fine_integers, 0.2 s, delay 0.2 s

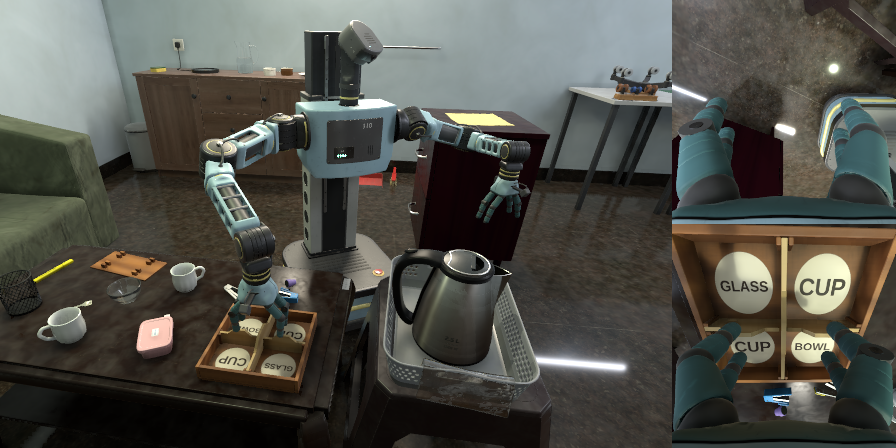R 542 -409 502, -1 -2 -100, -46 -89 2, 87, tips 19 -52 131, 19 51 131, -19 51 131, -19 -52 131. L 354 445 565, 0 0 -100, 0 -100 0, 112, tips 19 66 131, 19 -66 131, -19 -66 131, -19 66 131. Base. Camera 1199 -480 1117, -82 32 -47, 35 94 2
54168,-40882,50228,30319,-7451,-110,8689,1871,-5165,13115,1857,5144,13124,-1857,5130,13145,-1857,-5173,13107,35385,44525,56526,31412,-21,-31,11170,1857,6611,13103,1857,-6614,13101,-1857,-6614,13101,-1857,6615,13100,0,0,0

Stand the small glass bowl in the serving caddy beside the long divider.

54187,-40897,51482,30313,-7455,-161,8723,1869,-5244,13095,1857,5183,13118,-1857,5207,13138,-1857,-5166,13096,35406,44536,56501,31408,-20,-36,11170,1857,6612,13103,1857,-6615,13101,-1857,-6614,13101,-1857,6615,13100,-7,1,0
